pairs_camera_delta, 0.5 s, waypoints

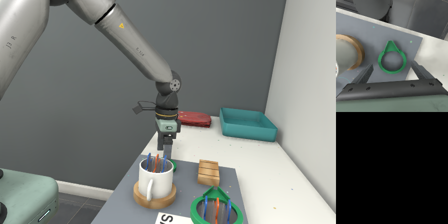R -15 133 698, -8 97 25, -18 -26 95, 106. Camera 1200, 8 -97 -25

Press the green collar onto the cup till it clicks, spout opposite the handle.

position x=-1 y=+8 z=+4 rotation rx=+0.1 ry=-0.1 rz=-0.1
